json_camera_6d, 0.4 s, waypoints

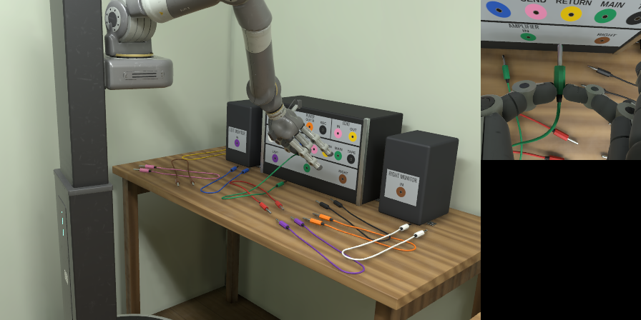R 196 -23 1746, 46 68 57, 64 19 -74, 7, tips 0 -18 158, 30 102 174, 0 13 160, -30 102 174. Camera 599, 3 -96 -27
{"arm": {"position": [0.196, -0.023, 1.746], "rotation": [0.617, -0.704, 0.352, 0.642, 0.191, -0.743], "gripper": 0.007, "thumb": [0.000, -0.018, 0.158], "index": [0.030, 0.102, 0.174], "middle": [0.000, 0.013, 0.160], "ring": [-0.030, 0.102, 0.174]}}

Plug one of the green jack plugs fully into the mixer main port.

{"arm": {"position": [0.270, -0.025, 1.718], "rotation": [0.639, -0.683, 0.355, 0.642, 0.220, -0.734], "gripper": 0.000, "thumb": [0.000, -0.009, 0.152], "index": [0.030, 0.096, 0.176], "middle": [0.000, -0.002, 0.152], "ring": [-0.030, 0.106, 0.171]}}
